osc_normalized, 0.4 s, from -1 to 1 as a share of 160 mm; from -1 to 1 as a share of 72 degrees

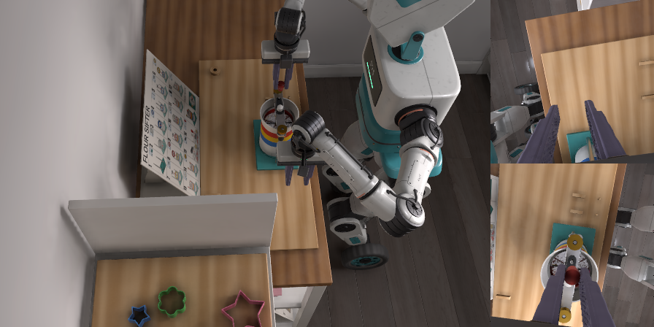R 414 10 294, 0 0 -100, -100 0 0, 21. L 395 323 270, -1 0 -100, 100 -1 -1, 38. Base. Camera 602 1020 1569, -5 -50 -86, -100 5 2

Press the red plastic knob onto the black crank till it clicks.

[0.006, 0.000, -0.080, 0.000, 0.000, 0.000, 1.00, 0.000, 0.000, 0.000, 0.000, 0.000, 0.000, 0.40, 0.000, 0.000, 0.000]
